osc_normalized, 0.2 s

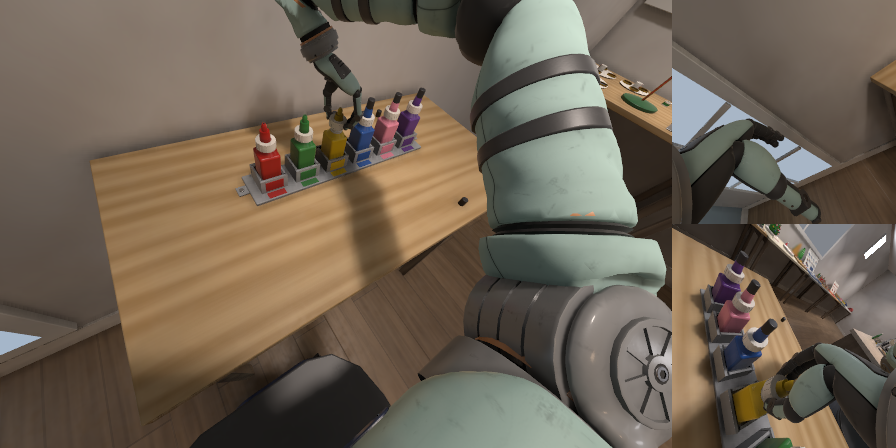R 566 -334 125, 0 0 -100, -84 -54 0, 28, tips 13 19 104, 17 60 105, 3 61 105. L 441 388 284, 0 0 -100, -95 -30 0, 81, tips 13 10 103, 18 -89 104, 3 -90 105. Base. Camera 217 -46 405, 38 -41 -83, -53 -83 17

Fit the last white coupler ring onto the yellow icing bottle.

[-0.004, -0.002, -0.001, -0.002, 0.000, -0.621, 0.66, 0.000, 0.000, 0.000, 0.000, 0.000, 0.000, 0.000, 0.000, 0.000, 0.000, 0.000, 0.000, 0.000, 0.000, 0.000, -1.00, 0.000, 0.000, 0.000, 0.000, 0.000, 0.000, 0.000, 0.000, 0.000, 0.000, 0.000, 0.000]
